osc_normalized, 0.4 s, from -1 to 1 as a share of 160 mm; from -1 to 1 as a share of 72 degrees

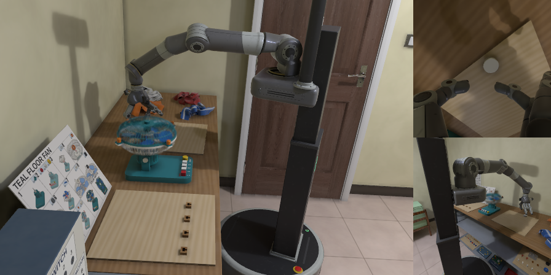R 750 109 73, -3 -4 -100, -36 -93 5, 48, tips 0 -37 158, 30 124 157, 0 35 160, -30 124 157. Base. Camera -201 1603 805, 32 -85 -42, -92 -38 6

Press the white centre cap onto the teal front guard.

[0.081, -0.186, -0.110, 0.000, 0.000, 0.000, 0.37, 0.000, 0.000, 0.000, 0.000, 0.000, 0.000, 0.000, 0.000, 0.000, 0.000, 0.000, 0.000, 0.000, 0.000, 0.000]
